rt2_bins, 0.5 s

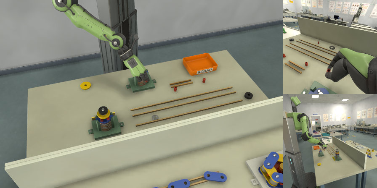R 287 -305 904, 23 35 -91, 83 -56 0, 2, tips 15 35 124, 16 58 125, 7 44 64, -10 42 58. Base. Camera 780 -1079 1749, -39 57 -72, 83 55 -1

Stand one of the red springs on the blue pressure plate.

0 127 127 128 128 128 128 254 128 128 128 128 128 128 128 128 128 128 128 128 128 128 91
